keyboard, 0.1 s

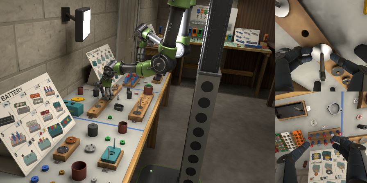R 66 439 1849, 0 100 0, -29 0 -96, 60, tips 0 -39 145, 12 38 147, -12 38 147. L -157 618 1425, 0 100 1, -55 -1 83, 41, tips 0 30 129, 12 -28 131, -12 -28 131. Base. Camera 648, 3 36 93, 100 -8 0

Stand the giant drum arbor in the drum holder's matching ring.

L> r12 x15
